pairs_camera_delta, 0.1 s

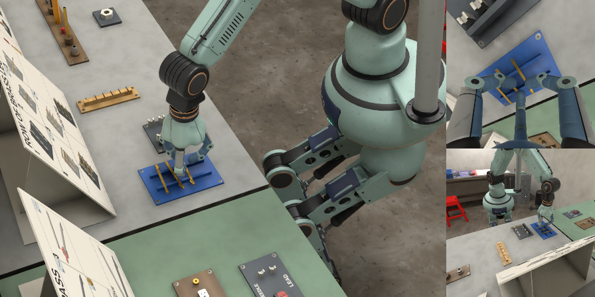R -85 34 1612, -4 70 71, 78 46 -41, 17, tips 0 -16 133, 14 8 133, -15 8 133. Camera 2005, 4 -70 -71

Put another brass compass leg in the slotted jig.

position x=+1 y=+4 z=+3 grip=+1 thumb thumb_x=+0 thumb_y=+0 thumb_z=+0 index index_x=+0 index_y=+1 index_z=+0 middle middle_x=+0 middle_y=+0 middle_z=+0
